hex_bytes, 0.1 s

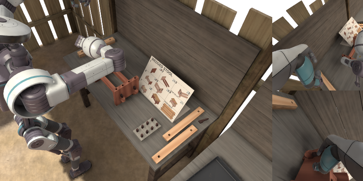R -256 1189 1222, 31 89 -33, 79 -4 62, 19, tips 22 31 153, 22 85 155, 9 54 93. L -398 811 1395, 0 100 0, -97 0 -23, 19, tips 24 -31 133, 26 -86 135, 8 -54 93. Base. Camera 1323, 0 79 61, 100 0 0

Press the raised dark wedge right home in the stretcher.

7F68027F5800800800D7A800800800800800800800800800800800800800800800D71800800800800800800800800800800800800
